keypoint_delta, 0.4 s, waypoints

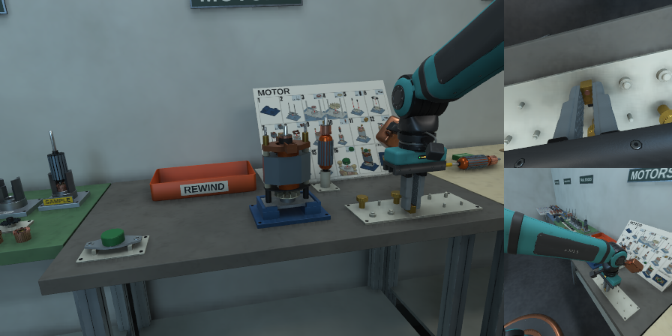R 323 286 656, 0 100 0, -99 0 -16, 12. Base. Camera 313, -2 28 96, 100 6 0

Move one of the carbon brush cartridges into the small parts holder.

R499502500512500502490500498 B500500500
